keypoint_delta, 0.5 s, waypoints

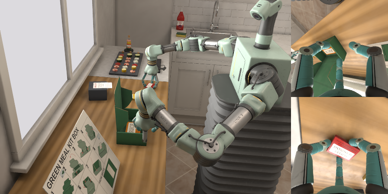R 74 870 1762, 0 100 0, -29 0 -96, 52, tips 0 -32 146, 31 17 146, -30 17 146. L 35 734 1020, 3 91 40, -7 40 -91, 54, tips 0 35 147, 30 -18 147, -30 -17 146. Base. Camera 1765, 2 48 88, 100 -5 0

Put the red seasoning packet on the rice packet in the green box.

R491439328489500488511500512t500508498i486493496m512494496 L500500500500502496500498504t500501500i500500500m500500500 B500500500
